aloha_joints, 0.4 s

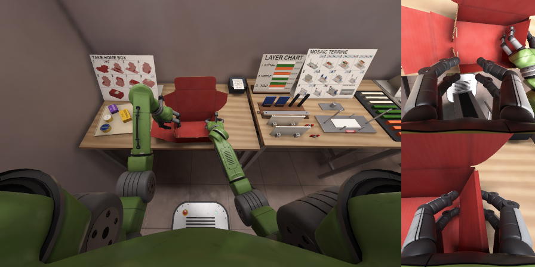R joints -18 -19 48 68 -5 -55 128, 628 -83 36, 80 0 -61, 1 -100 2, 34, tips 19 -25 147, 18 25 146, -18 25 147, -18 -26 146. L joints 2 -21 83 57 68 -136 148, 523 144 160, 21 -27 -94, 1 -96 28, 30, tips 19 23 147, 18 -23 147, -18 -23 146, -18 23 147. Torso joints 694. Base. Head 0 57. Camera 101 1 727, 54 0 -84, 0 -100 0
[0.035, -0.361, 1.451, 1.000, 1.179, -2.370, 2.580, 0.24, 0.019, 0.023, 0.147, 0.018, -0.023, 0.147, -0.018, -0.023, 0.146, -0.018, 0.023, 0.147, -0.316, -0.327, 0.829, 1.181, -0.093, -0.954, 2.238, 0.27, 0.019, -0.025, 0.147, 0.018, 0.025, 0.146, -0.018, 0.025, 0.147, -0.018, -0.026, 0.146, 0.694, 0.000, 0.000, 0.000, 0.001, 1.002]

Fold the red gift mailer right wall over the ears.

[0.034, -0.352, 1.447, 0.993, 1.178, -2.369, 2.579, 0.24, 0.018, 0.022, 0.147, 0.018, -0.023, 0.147, -0.018, -0.023, 0.147, -0.018, 0.023, 0.147, -0.318, -0.318, 0.803, 1.165, -0.122, -0.915, 2.250, 0.26, 0.019, -0.025, 0.147, 0.018, 0.025, 0.146, -0.018, 0.025, 0.147, -0.018, -0.024, 0.147, 0.693, 0.000, 0.000, 0.000, 0.002, 1.002]
